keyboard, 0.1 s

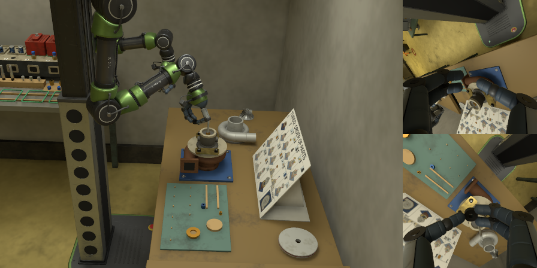R 16 912 1538, -2 100 3, -74 -4 67, 15, tips 0 -16 129, 12 16 131, -12 15 131. L -129 920 1800, -15 81 -57, 50 56 66, 21, tips 0 19 129, 12 -18 131, -12 -19 130. Base. Camera 1184, 2 53 85, 100 -4 0

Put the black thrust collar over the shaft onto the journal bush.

R> d11 r2 w19 q2 x3
